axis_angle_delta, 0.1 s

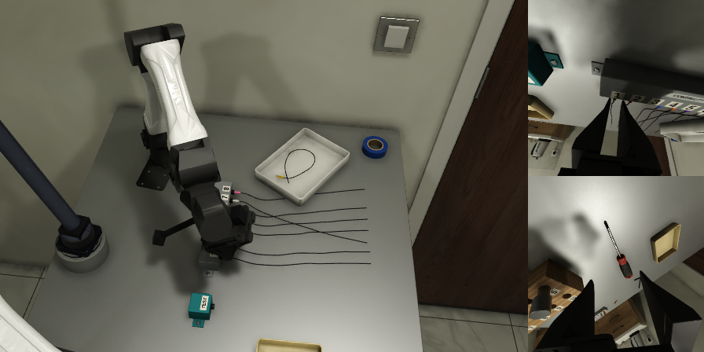R 346 -338 118, 40 28 -87, 10 93 34, 75. L 293 58 33, 49 9 -87, -15 99 1, 18. Camera 486 -525 948, -14 65 -74, 97 24 3

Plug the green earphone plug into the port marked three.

left position: 0.0 -0.4 -0.5; rotation: -0.87 -0.49 -0.02 0.5; gripper: 1.8
